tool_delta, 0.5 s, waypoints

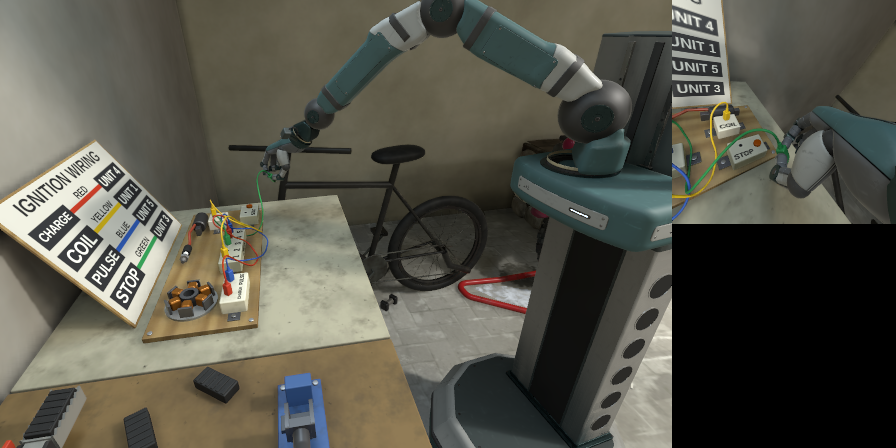R -196 382 990, -29 94 -20, -68 -5 73, 2, tips 18 35 106, 20 58 107, 7 45 63. Base. Camera 1327, -2 47 88, 100 5 0

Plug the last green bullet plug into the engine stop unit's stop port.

R559527528484550529498t503518489i501485490m500500500 B500500500
